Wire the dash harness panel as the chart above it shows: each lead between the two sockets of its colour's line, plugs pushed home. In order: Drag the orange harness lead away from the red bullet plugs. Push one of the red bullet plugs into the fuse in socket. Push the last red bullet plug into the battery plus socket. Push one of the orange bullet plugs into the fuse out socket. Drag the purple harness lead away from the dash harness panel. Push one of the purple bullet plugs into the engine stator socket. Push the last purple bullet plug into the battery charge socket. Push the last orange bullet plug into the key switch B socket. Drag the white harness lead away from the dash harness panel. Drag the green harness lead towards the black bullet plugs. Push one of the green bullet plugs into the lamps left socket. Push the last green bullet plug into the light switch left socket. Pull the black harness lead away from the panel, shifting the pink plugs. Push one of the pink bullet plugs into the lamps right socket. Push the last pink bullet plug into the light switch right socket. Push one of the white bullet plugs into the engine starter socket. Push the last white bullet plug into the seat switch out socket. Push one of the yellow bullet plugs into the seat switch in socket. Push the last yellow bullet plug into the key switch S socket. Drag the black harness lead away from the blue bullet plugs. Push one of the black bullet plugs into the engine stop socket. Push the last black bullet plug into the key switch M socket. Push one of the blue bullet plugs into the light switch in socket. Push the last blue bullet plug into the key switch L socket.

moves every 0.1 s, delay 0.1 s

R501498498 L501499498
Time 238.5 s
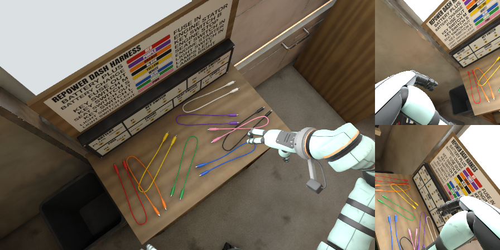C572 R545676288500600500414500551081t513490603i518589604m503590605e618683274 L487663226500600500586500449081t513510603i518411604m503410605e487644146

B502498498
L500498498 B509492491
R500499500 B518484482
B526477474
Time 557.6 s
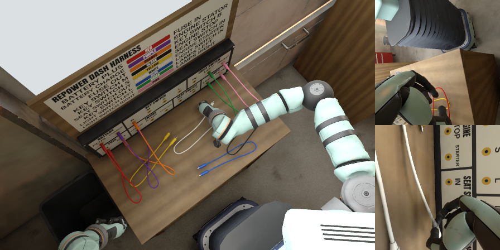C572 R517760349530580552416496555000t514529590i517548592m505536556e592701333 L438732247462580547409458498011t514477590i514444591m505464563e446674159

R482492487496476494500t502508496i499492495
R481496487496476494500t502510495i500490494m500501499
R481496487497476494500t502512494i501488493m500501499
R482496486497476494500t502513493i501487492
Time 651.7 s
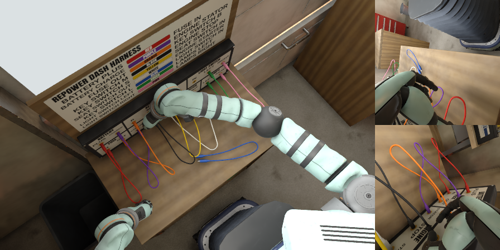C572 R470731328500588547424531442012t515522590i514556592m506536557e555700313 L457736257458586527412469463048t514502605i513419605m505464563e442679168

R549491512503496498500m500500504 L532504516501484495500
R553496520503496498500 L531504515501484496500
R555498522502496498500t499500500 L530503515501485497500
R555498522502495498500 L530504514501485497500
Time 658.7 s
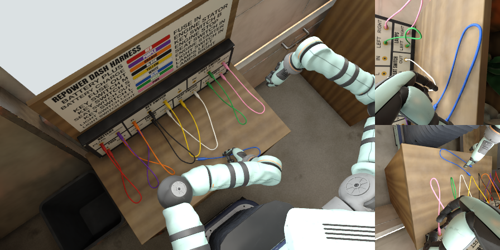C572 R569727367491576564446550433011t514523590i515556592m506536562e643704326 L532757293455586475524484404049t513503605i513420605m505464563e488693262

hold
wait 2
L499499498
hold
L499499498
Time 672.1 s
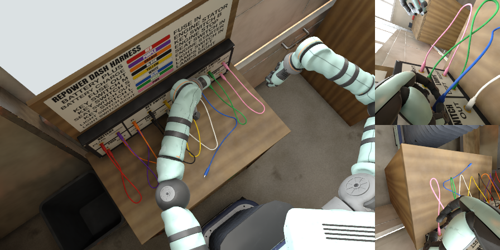C572 R569727367491576564446550433011t514523590i515556592m506536562e643704326 L505739360476592530423500437001t514471590i517454592m506462553e487697261

L497497499
L496496500
L496496501
L495497501
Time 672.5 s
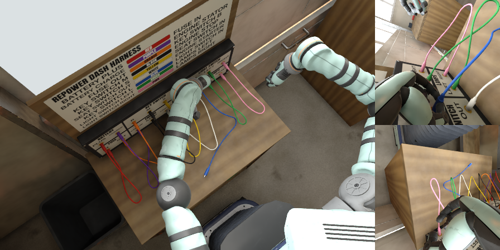C572 R569727367491576564446550433011t514523590i515556592m506536562e644704326 L505738360476592530422500437001t514471590i516453592m506462553e487697261

L495498502
L494498502500499500500
L493498502
L493498502
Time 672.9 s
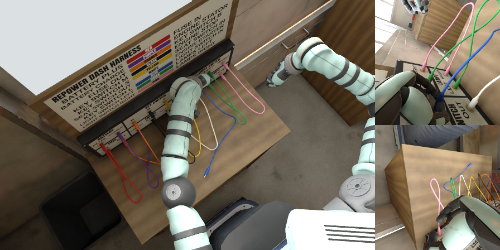C572 R569727367491576564446550433011t514523590i515556592m506536562e643704326 L505738361476592530422500437001t516471590i516453591m506462553e490696262

L493498502
hold
hold
hold
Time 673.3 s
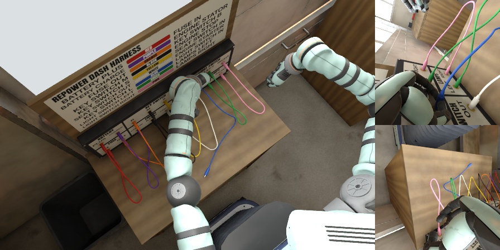C572 R569727367491576564446550433011t514523590i515556592m506536562e643704326 L504738362476592530422500437001t518471589i516453592m506462553e493695263

L493499499
L493500498
L492500498
L492500499
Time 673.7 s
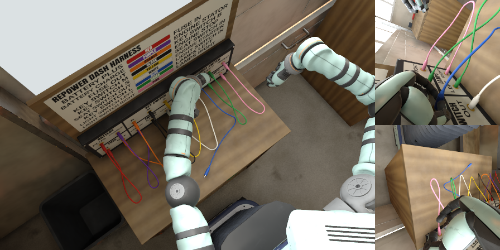C572 R569727367491576564446550433011t514523590i515556592m506536562e643704326 L504738362476592530422500437000t518470589i516453592m506462553e492696263

hold
L494499499
hold
hold
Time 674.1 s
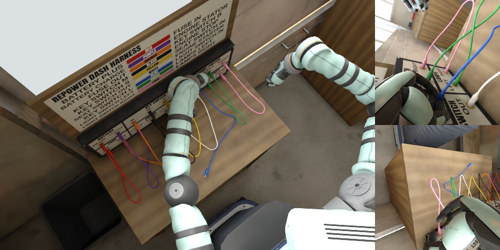C572 R569727367491576564446550433011t514523590i515556592m506536562e643704326 L503739362476592530422500437000t517469589i516452592m506462553e492696263

hold
L496498497t500489494i502513492
L497498495t500496499i501505498
Lt500501500i500499500
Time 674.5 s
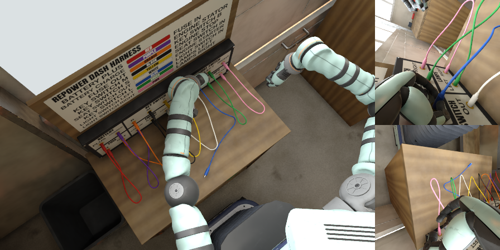C572 R569727367491576564446550433011t514523590i515556592m506536562e643704326 L503739362476592530423500437000t517469589i516452592m506462553e492696263

L498498496t500502500
L499496495t500503500i500499499
L501493494t500503500i500499499
L504489490500499500500t499506502i499495499m500500502
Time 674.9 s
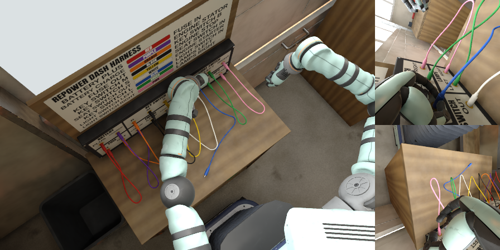C572 R569727367491576564446550433011t514523590i515556592m506536562e643704326 L503738361475592530423500437003t517471589i516449593m506462553e489696262

L507485486501498500500t499504501i499495499m500501505e480493493
L509483480501496499500t498503501i499496500m500502506e474489489
L510484475501492498500i499499500m500501506
L508491475502489497500m500500505
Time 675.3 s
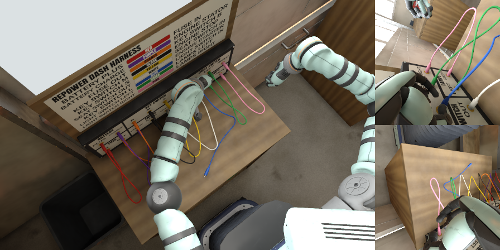C572 R568727367491576564446550433011t514523590i515556592m506536562e644704326 L505734357474592530424500435009t516475590i515444591m506463556e480693258

L506498476502487497500t499501500
L504503477501485498500
L503505477501484499500m500500501
L504506477502484499500
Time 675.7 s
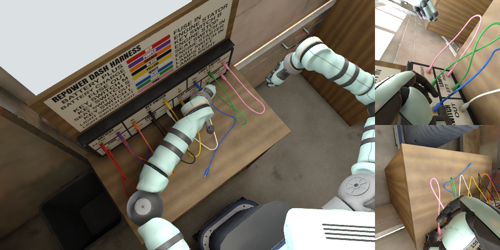C572 R569727367491576564446550433011t514523590i515556592m506536562e644704326 L508732346471592527440505420010t515476590i514444592m506464561e470689252

L504506477502483500500
L503506475501481501500
L503507474501480501500
L503507474501479502500
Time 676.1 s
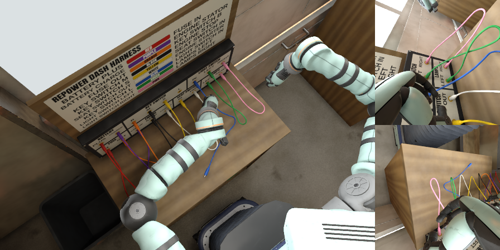C572 R569727367491576564446550433011t514523590i515556592m506536562e644704326 L510735336465591522463508407010t515477590i514444592m506464562e466688250

L503508474500478502500
L503508473499478502500e512496509
L503508472499477503500
L503507473499477504500
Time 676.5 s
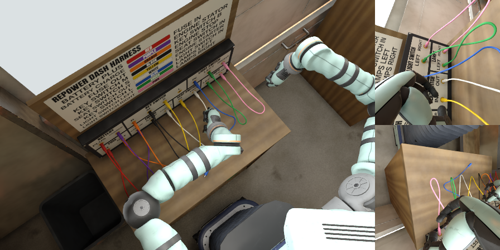C572 R569727367491576564446550433011t514523590i515556592m506536562e644704326 L510739325457590510494508401010t514477590i514444592m506464562e469688252

L502507473498477504500
L502508473497476503500
L503509473496476503500
L503509473495475503500
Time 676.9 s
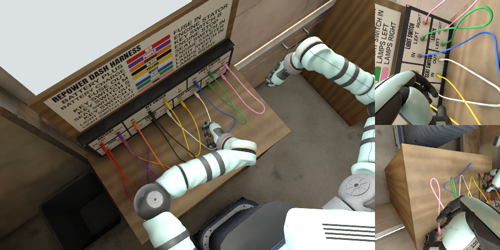C572 R569727367491576564446550433011t514523590i515556592m506536562e644704326 L511743312453588493528508404010t514477590i514444592m506464562e476685256

L502509472495474503500
L501509471494472503500
L501509471494471502500
L501510472494471501500
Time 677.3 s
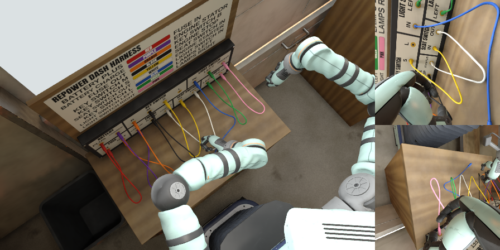C572 R569727367491576564446550433011t514523590i515556592m506536562e643704326 L512748300456584469562504422010t514477590i514444592m506464562e488677261

L501512475494472501500
L501517481495478501500
L500521487497486500500e508518505
L500518492498492500500
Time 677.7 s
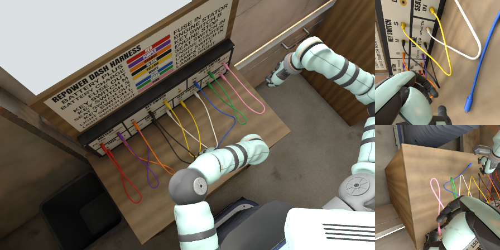C572 R569727367491576564446550433011t514523590i515556592m506536562e643704326 L512753290469581450585501448010t514477590i514444592m506464562e497675264

L500512496
L500505498
hold
hold
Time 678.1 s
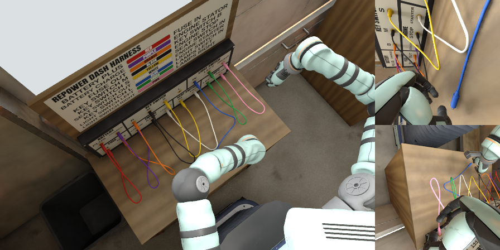C572 R569727367491576564446550433011t514523590i515556592m506536562e643704326 L512760288474579445590501457010t514477590i514444592m506464562e498680264

hold
hold
L500500500
hold
hold
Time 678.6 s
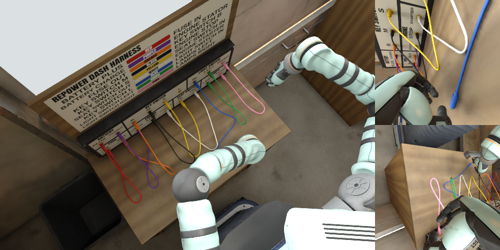C572 R569727367491576564446550433011t514523590i515556592m506536562e643704326 L513761288474579445590500457010t514477590i514444592m506464562e498680265

hold
L501502499501501501500
L502507500502501501500
L502510500502501501500
L501511499
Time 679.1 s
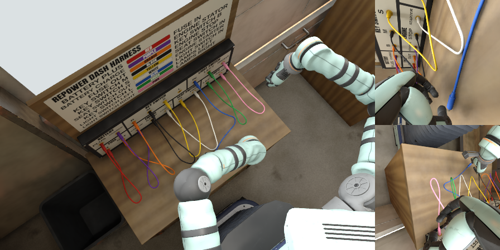C572 R569727367491576564446550433011t514523590i515556592m506536562e643704326 L513763288472580446590502456010t514477590i514444592m506464562e499682265

L500509499
L499506499
L500503498
L500502498
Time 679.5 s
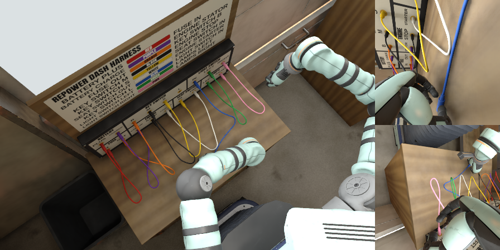C572 R569727367491576564446550433011t514523590i515556592m506536562e643704326 L513767288472580447590503456010t514477590i514444592m506464562e500685265

hold
hold
hold
Lt501496501i501505500
L500500499501500502500
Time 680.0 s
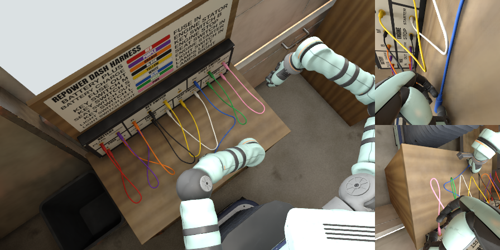C572 R569727367491576564446550433011t514523590i515556592m506536562e643704326 L513768288472580447590503456010t514477590i514444592m506464562e500686265

Li501505500
L500500498501500502500i500505500
L499500498501500502500t501498500i500505500
L499500499501500502500i500505500
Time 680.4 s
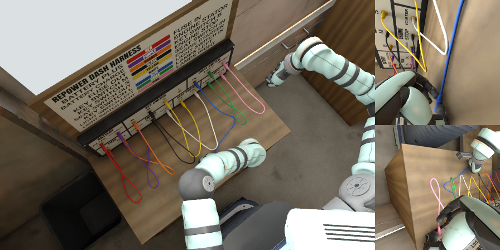C572 R569727367491576564446550433011t514523590i515556592m506536562e643704326 L513768288470580448589505456005t514473590i515448592m506464562e502686266

Lt501498500i501505500
Lt501501500i500501499
L500501498t501498499i501503498m500500499
R500498499 Lt501496497i501505496m500500497
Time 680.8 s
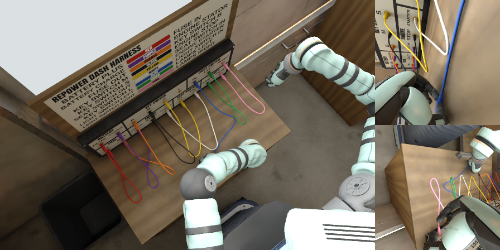C572 R569727367491576564446550433011t514523590i515556592m506536562e643704326 L513768288468580449589507456002t514472590i515452592m506464562e503686266

Lt501495498i501506497
Lt502494498i501507497m500500497
L500499498t502493498i502508497m500500497
L500495498t503487494i503513493
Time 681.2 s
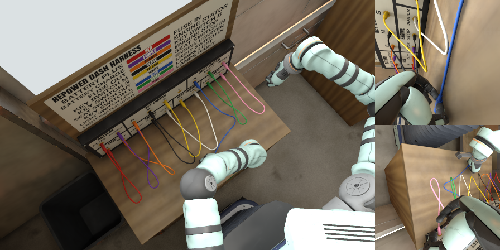C572 R569727367491576564446550433011t514523590i515556592m506536562e643704326 L513768288468580449589507456002t514472589i515452591m506464559e503686266

L500489499500501500500t503484492i503515491m500500497e496495499
L500479500500502500500e496488499
L500470501501504499500t501489495i502511494m500500497e495480498
L501464506501510498500t501491495i502509495e489476495
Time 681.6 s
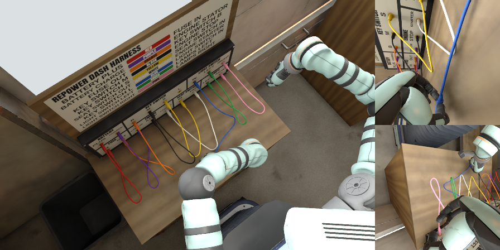C572 R569727367491576564446550433011t514523590i515556592m506536562e643704326 L513763289467580450589507454001t514472590i515453592m506464556e502682265

L501463512500517496500t502489495i502511494
L500471517499523496500t502488494i501512493m500499499
L498481518498525496500t503486492i502513491
L496489518498525496500t503484491i504515490m500499499e472517494
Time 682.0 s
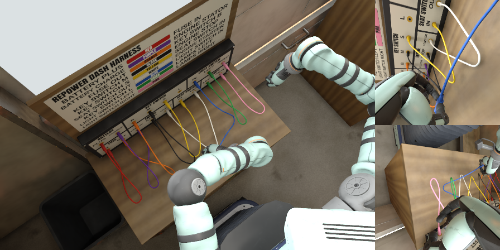C572 R569727367491576564446550433011t514523590i515556592m506536562e643704326 L513750293462582457578504438001t514472590i516453592m506464554e495673263

L496493518498525497500t503482490i504516489e471524493
L495495517497524497500e472528492
L495497515497523498500t502483490
L495498515498522498500
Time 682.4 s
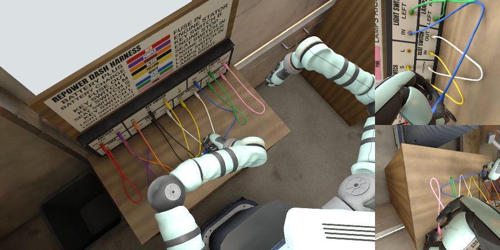C572 R569727367491576564446550433011t514523590i515556592m506536562e643704326 L512746303452583472545496411000t515471590i515454592m506462553e482682259

L496497515497521498500
L496497514497521499500
L495498513497520500500
L495498513497520499500
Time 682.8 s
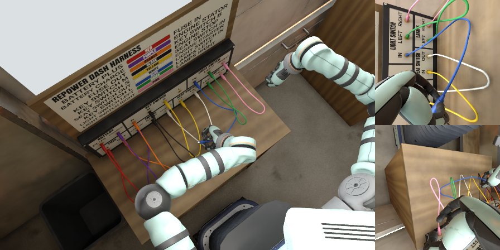C572 R569727367491576564446550433011t514523590i515556592m506536562e644704326 L510745311447583485514491401000t515471590i515454592m506462553e474690255

L495496514497520499500
L495496514497520500500
L495496514497520500500
L495495514497520500500
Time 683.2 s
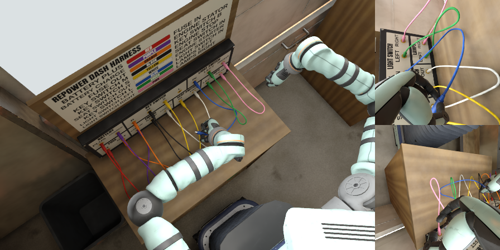C572 R569727367491576564446550433011t514523590i515556592m506536562e644704326 L507744318444583497484485402000t515471590i515454592m506462553e469694252

L494495514497519501500
L494494514497519501500
L494494514497519501500
L493494514497519502500
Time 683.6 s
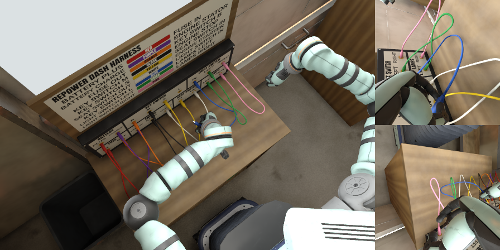C572 R569727367491576564446550433011t514523590i515556592m506536562e644704326 L505742326444582509457480412000t515471590i515454592m506462553e467695250

L493495514497519502500
L493494514497518502500
L491494515497517502500
L489494518497515502500
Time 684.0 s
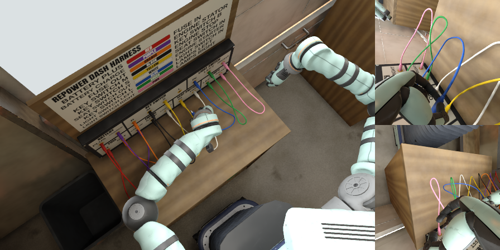C572 R569727367491576564446550433011t514523590i515556592m506536562e644704326 L502740333446582520435474429000t515471590i515454592m506462553e466695250

L488495520498512502500
L487496519499507502500
L488497516500504501500
L491498511
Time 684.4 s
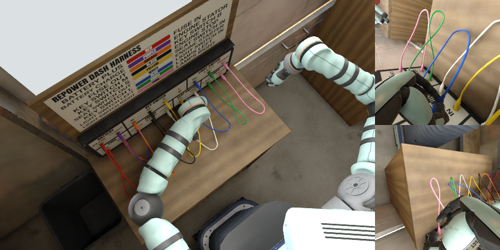C572 R569727367491576564446550433011t514523590i515556592m506536562e644704326 L497739342448581526424470442000t515471590i515454592m506462553e471695253

L494498506
L497498502
Lt501488493i503513491
Lt500492496i502509494m500499499
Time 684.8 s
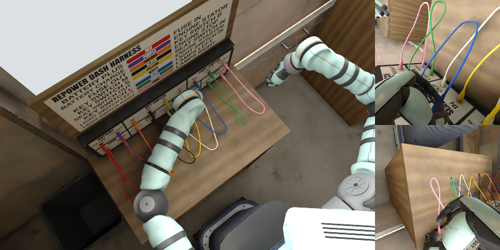C572 R569727367491576564446550433011t514523590i515556592m506536562e644704326 L494739347448581527423470444000t515471590i515454592m506462553e473696255

Lt500493497i502508495
L500499498499500500500
L500499499497497498500
L499498501495494496500
